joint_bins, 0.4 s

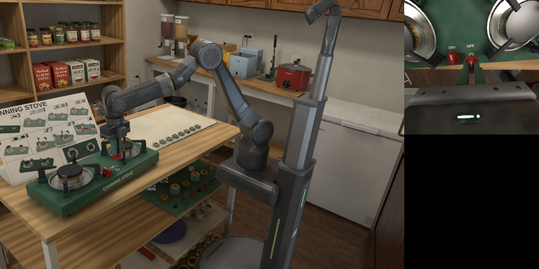R joints -64 47 61 0 72 58, 383 519 143, 1 0 -100, 12 -99 0, 11. Torso joints 505. Base. Camera -522 1167 732, 55 -72 -42, -78 -63 7

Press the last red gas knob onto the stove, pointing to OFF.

128 132 131 128 120 129 0 128 128 128 128
